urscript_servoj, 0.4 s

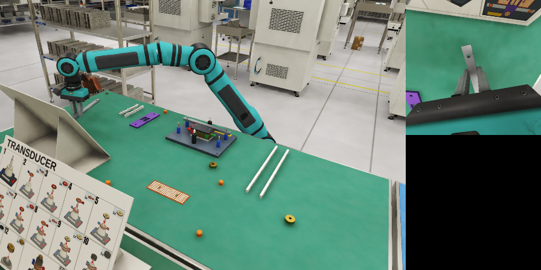R joints 69 33 64 0 82 113, 386 -859 859, 0 0 -100, -4 -100 0, 18. Camera 1453 -149 1460, -86 -11 -50, -16 99 6
servoj([1.2080, 0.5787, 1.1174, -0.0018, 1.4364, 1.9735])
rq_move(214)

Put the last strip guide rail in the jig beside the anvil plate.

servoj([1.1474, 0.3678, 1.3258, -0.0040, 1.4374, 1.7835])
rq_move(255)
